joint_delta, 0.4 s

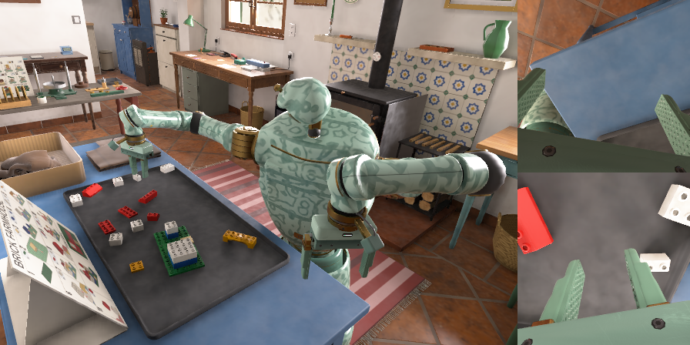R joints 120 117 -83 109 141 -134 42, 302 -600 67, 1 0 -100, 0 -100 0, 41. L joints 148 36 -112 92 -96 111 -133, 567 196 183, 1 -1 -100, 53 -85 1, 110. Torso joints 129. Base. Camera 1105 281 664, -80 -39 -46, -46 89 4

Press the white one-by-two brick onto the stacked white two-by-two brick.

R536527459408439509481500 L498499499499500499500500 T501 B500500500
